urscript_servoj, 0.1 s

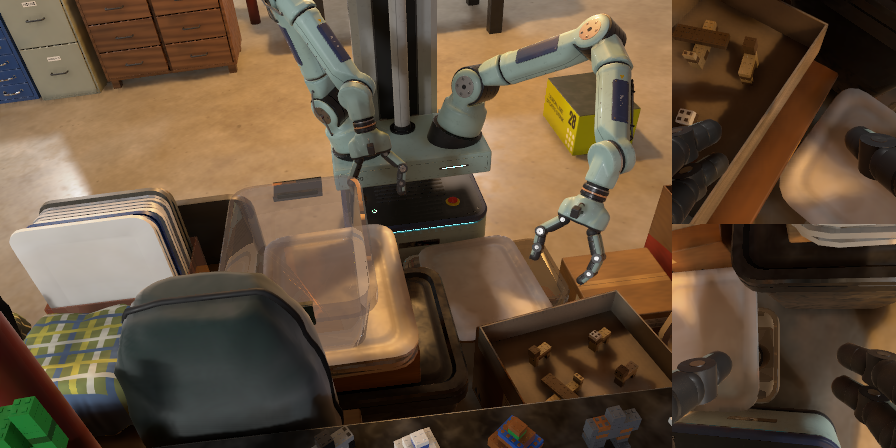R joints -44 4 -23 140 147 -31 -26, 440 -128 538, 35 13 -93, -3 -99 -14, 85, tips 0 -55 177, 15 53 178, -15 53 178. L joints 39 42 37 92 -32 42 33, 708 277 449, 34 -43 -84, -71 -70 7, 100, tips 0 62 177, 15 -61 178, -15 -60 178. Torso joints 22. Camera 1677 -221 1456, -77 -3 -63, 6 99 -11
servoj([-0.7725, 0.0737, -0.3990, 2.4445, 2.5735, -0.5339, -0.4573]) # right
rq_move(113) # right
set_thumb([0.000, -0.055, 0.177]) # right
set_index([0.015, 0.053, 0.178]) # right
set_middle([-0.015, 0.053, 0.178]) # right
servoj([0.6801, 0.7339, 0.6449, 1.6017, -0.5661, 0.7260, 0.5838]) # left
rq_move(87) # left
set_thumb([0.000, 0.062, 0.177]) # left
set_index([0.015, -0.061, 0.178]) # left
set_middle([-0.015, -0.060, 0.178]) # left
set_torso([0.022])

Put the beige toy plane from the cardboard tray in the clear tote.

servoj([-0.7625, -0.0197, -0.3970, 2.4271, 2.6131, -0.6650, -0.4979]) # right
set_index([0.015, 0.052, 0.178]) # right
servoj([0.5087, 0.7510, 0.5005, 1.5471, -0.5804, 0.5856, 0.8335]) # left
set_index([0.015, -0.062, 0.177]) # left
